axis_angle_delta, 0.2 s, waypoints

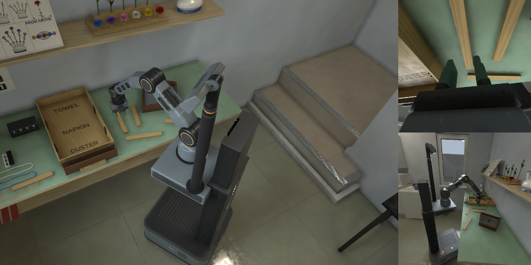R 573 -57 93, 0 1 -100, -55 -83 -1, 36. Base. Camera -333 920 1534, 24 -59 -77, -87 -48 11

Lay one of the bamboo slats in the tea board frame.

position: 0.1 -0.1 -0.7
base: 0.0 0.0 0.0
